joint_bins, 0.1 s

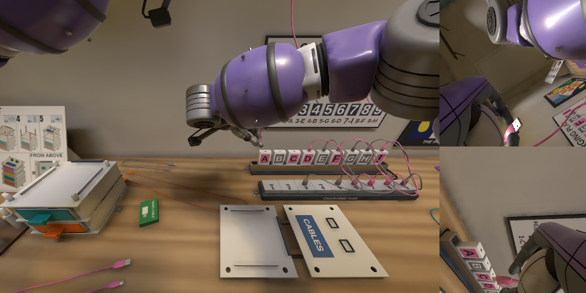R joints 150 7 -121 87 67 -99 64, 601 -115 208, -2 -75 -66, 99 -10 9, 11, tips 15 28 124, 15 66 126, 6 43 74, -10 40 66. L joints 140 30 -66 92 117 -33 -95, 541 -98 529, 78 -62 -5, 62 78 0, 4, tips 17 -33 107, 18 -59 107, 6 -45 63, -10 -43 57. Torso joints 340. Base. Head 0 33. Camera 200 0 441, 84 0 -54, 0 -100 0

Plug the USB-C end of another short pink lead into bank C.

128 128 128 128 128 128 128 12 128 130 128 128 126 128 128 128 128 128 128 128 128 128 128 128 128 128 128 0 128 128 128 128 128 128 128 128 128 128 128 128 128 128 128 128 128 128
